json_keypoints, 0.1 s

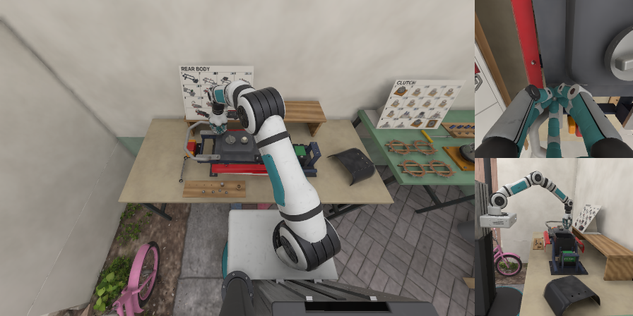R 671 297 196, 4 5 -100, -54 84 2, 8, tips 0 -11 146, 11 -4 146, 8 10 146, -7 10 147, -11 -3 146. Base. Head 0 57. Camera 13 189 906, 54 0 -84, 0 -100 0
{"arm": {"points": [666.3, 290.7, 315.7, 678.6, 285.5, 195.6, 663.5, 308.7, 196.2], "thumb": [0.0, -10.6, 146.4], "index": [10.9, -4.0, 146.1], "middle": [8.5, 9.6, 146.3], "ring": [-7.3, 9.8, 146.9], "little": [-10.7, -2.8, 145.5]}, "base": [0.0, 0.0, 0.000], "head": [0.001, 0.996]}

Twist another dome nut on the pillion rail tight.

{"arm": {"points": [666.8, 290.8, 316.3, 672.3, 287.2, 196.1, 669.9, 307.0, 197.0], "thumb": [0.0, -0.2, 140.5], "index": [-3.1, 1.4, 137.5], "middle": [-2.5, -1.4, 137.3], "ring": [3.1, -4.1, 136.9], "little": [2.2, 0.8, 138.1]}, "base": [0.1, 0.0, 0.000]}
